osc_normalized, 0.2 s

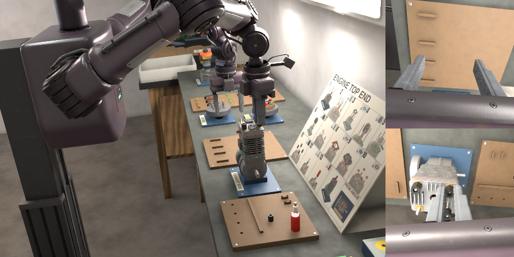R 498 -20 191, 0 0 -100, 19 -98 0, 11. L 454 254 129, 0 0 -100, 100 1 0, 69. Base. Camera 278 -1108 630, 3 93 -38, 99 -8 -11

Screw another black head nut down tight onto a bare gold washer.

[-0.002, 0.001, -0.001, 0.010, -0.007, -0.634, 0.99, 0.000, 0.000, 0.000, 0.000, 0.000, 0.000, -0.26, 0.000, 0.000, 0.000]
